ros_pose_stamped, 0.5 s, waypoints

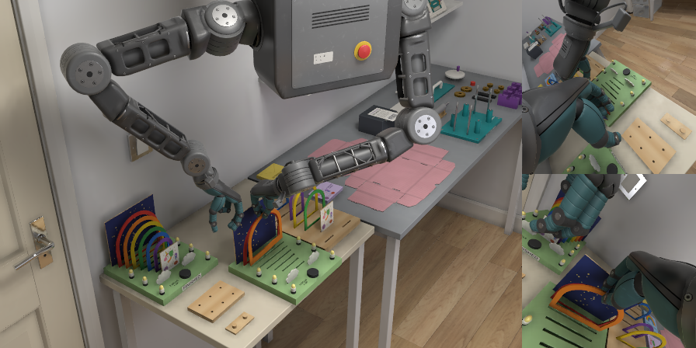R 70 143 179, 22 -6 -97, 87 46 17, 0, tips 15 41 124, 24 53 126, 7 54 125, -10 43 56. L -3 286 222, -13 21 -97, -20 95 24, 40, tips 15 -19 124, 24 -74 125, 6 -74 125, -10 -40 66. Base. Camera -1431 738 1244, 80 -32 -50, -38 -92 -3
right_pose: {position: {x: 0.0698, y: 0.1428, z: 0.1787}, orientation: {x: 0.518, y: 0.848, z: 0.033, w: 0.111}}
right_gripper: {position: 0.0000}
right_thumb: {thumb_x: 0.0154, thumb_y: 0.0410, thumb_z: 0.1244}
right_index: {index_x: 0.0243, index_y: 0.0531, index_z: 0.1258}
right_middle: {middle_x: 0.0070, middle_y: 0.0541, middle_z: 0.1247}
right_ring: {ring_x: -0.0099, ring_y: 0.0430, ring_z: 0.0556}
left_pose: {position: {x: -0.0035, y: 0.2857, z: 0.2221}, orientation: {x: 0.110, y: -0.986, z: -0.115, w: 0.053}}
left_gripper: {position: 0.0398}
left_thumb: {thumb_x: 0.0154, thumb_y: -0.0192, thumb_z: 0.1241}
left_index: {index_x: 0.0238, index_y: -0.0738, index_z: 0.1249}
left_middle: {middle_x: 0.0059, middle_y: -0.0743, middle_z: 0.1251}
left_ring: {ring_x: -0.0101, ring_y: -0.0403, ring_z: 0.0661}
base: {forward: 0.0000, left: 0.0000, turn_left: 0.000}

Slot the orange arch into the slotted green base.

right_pose: {position: {x: 0.0733, y: 0.1318, z: 0.1745}, orientation: {x: 0.518, y: 0.848, z: 0.033, w: 0.111}}
right_thumb: {thumb_x: 0.0191, thumb_y: 0.0630, thumb_z: 0.1154}
right_index: {index_x: 0.0211, index_y: 0.0418, index_z: 0.1211}
right_middle: {middle_x: 0.0058, middle_y: 0.0453, middle_z: 0.1205}
right_ring: {ring_x: -0.0099, ring_y: 0.0430, ring_z: 0.0555}
left_pose: {position: {x: -0.0034, y: 0.2853, z: 0.2217}, orientation: {x: 0.110, y: -0.986, z: -0.114, w: 0.053}}
left_thumb: {thumb_x: 0.0153, thumb_y: -0.0188, thumb_z: 0.1240}
left_index: {index_x: 0.0243, index_y: -0.0743, index_z: 0.1249}
left_middle: {middle_x: 0.0059, middle_y: -0.0749, middle_z: 0.1252}
left_ring: {ring_x: -0.0101, ring_y: -0.0403, ring_z: 0.0662}
